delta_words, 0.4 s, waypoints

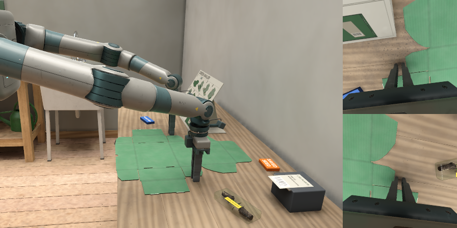R 111 530 942, 0 100 0, 19 0 -98, 14. L 24 530 1382, 0 100 0, 20 0 -98, 13. Base. Camera 542, 1 30 95, 100 -5 0

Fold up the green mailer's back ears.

R left 1 up 10 away 12 tipaway 0 open 1 L right 3 up 9 near 13 tipaway 0 open 1 B500500500
